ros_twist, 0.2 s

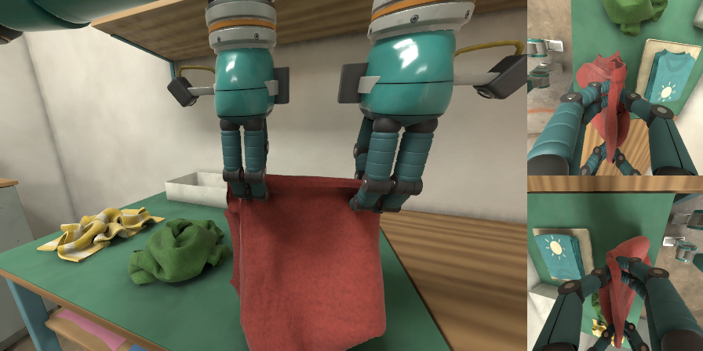R 418 -29 213, 25 2 -97, -96 -9 -25, 0, tips 0 -8 144, 12 8 147, -12 9 147. L 406 105 215, 25 3 -97, 96 9 26, 3, tips 0 11 145, 12 -9 147, -12 -9 147. Base. Head 18 14. Camera 197 28 285, 92 29 -24, 30 -95 0

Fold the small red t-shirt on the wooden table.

right_twist: {linear: {x: 0.000, y: 0.000, z: 0.000}, angular: {x: 0.00, y: 0.00, z: 0.00}}
right_gripper: {position: 0.000}
right_thumb: {thumb_x: 0.000, thumb_y: 0.000, thumb_z: 0.000}
right_index: {index_x: 0.000, index_y: 0.000, index_z: 0.000}
right_middle: {middle_x: 0.000, middle_y: 0.000, middle_z: 0.000}
left_twist: {linear: {x: 0.000, y: 0.000, z: 0.000}, angular: {x: 0.00, y: 0.00, z: 0.00}}
left_gripper: {position: 0.000}
left_thumb: {thumb_x: 0.000, thumb_y: 0.000, thumb_z: 0.000}
left_index: {index_x: 0.000, index_y: 0.000, index_z: 0.000}
left_middle: {middle_x: 0.000, middle_y: 0.000, middle_z: 0.000}
cmd_vel: {linear: {x: 0.020, y: 0.014}, angular: {z: 0.01}}
head: {pan: 0.00, tilt: 0.00}
